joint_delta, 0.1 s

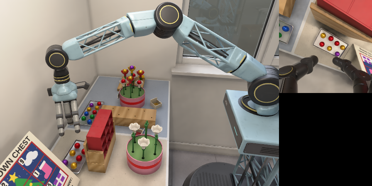R joints 13 59 49 64 -36 74 -84, 883 173 199, -6 9 -99, -41 91 11, 35, tips 0 -31 176, 30 125 157, 0 28 178, -30 123 158. Torso joints 484. Base. Camera 473 820 786, 13 -83 -54, -99 -16 0

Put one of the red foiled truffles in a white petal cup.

R498509492508490477494501t500500500i500500500m500501500r500502498 B500500500
